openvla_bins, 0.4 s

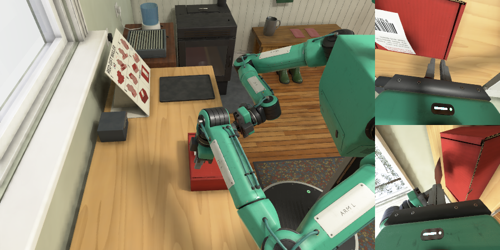R 123 37 935, -88 48 0, 35 65 67, 0. L 35 131 872, -19 70 68, 4 70 -71, 14. Base. Camera 836, -1 -71 -70

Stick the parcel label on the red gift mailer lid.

128 127 127 128 128 128 0 128 128 128 128 128 128 31 128 128 128
